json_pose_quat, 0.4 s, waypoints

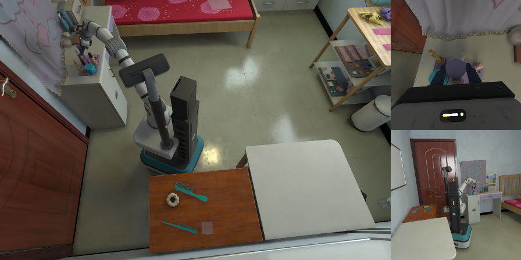R 773 -207 121, 47 40 -79, 66 -75 1, 49. Base. Camera -419 558 1194, 15 -42 -90, -92 -38 2
{"arm": {"position": [0.773, -0.207, 0.121], "rotation": [0.110, -0.884, -0.334, -0.307], "gripper": 0.049}, "base": [0.000, 0.000, 0.000]}

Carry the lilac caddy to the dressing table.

{"arm": {"position": [0.772, -0.208, 0.125]}}
